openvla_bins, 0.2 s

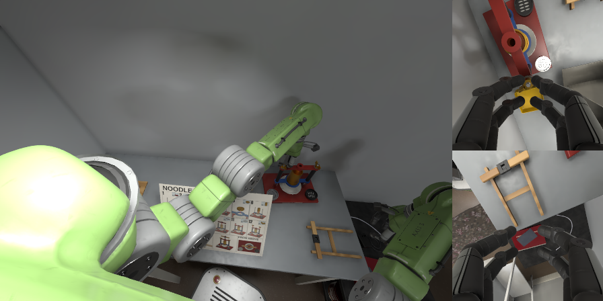R 543 285 618, 0 64 77, 48 -67 56, 31, tips 18 -24 147, 18 23 147, -18 23 147, -18 -23 146. L 253 48 749, 0 64 77, -37 72 -59, 8, tips 18 12 147, 18 -12 146, -18 -11 146, -18 12 146. Base. Head 28 50. Camera 848, 0 -64 -77

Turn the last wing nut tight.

128 128 128 128 128 128 62 128 128 128 128 128 128 128 128 128 128 128 128 128 129 129 128 83 74 17 128 128 128 128 128 128 128 128 128 128 128 128 128 128 128 128 128
